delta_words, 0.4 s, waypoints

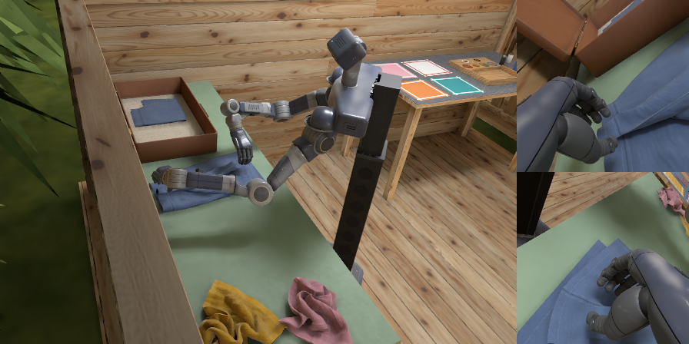R 29 1108 1671, 0 100 0, 58 0 -82, 38, tips 15 21 124, 21 73 125, 4 73 125, -13 74 122, -27 76 109. L -272 1099 1422, -13 95 30, 45 32 -83, 26, tips 15 -26 125, 21 -68 126, 4 -67 125, -13 -69 121, -28 -70 109. Base. Camera 1165, 5 58 82, 100 -9 0

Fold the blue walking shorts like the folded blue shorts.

R left 5 down 23 near 3 ccw 3 open 1t500500500i500500500m500500500r500500500l500500500 L left 2 down 28 near 7 tipaway 13 cw 3 tipleft 7 open 1t500501500i500500500m500500500r500500500l500499499 B500500500
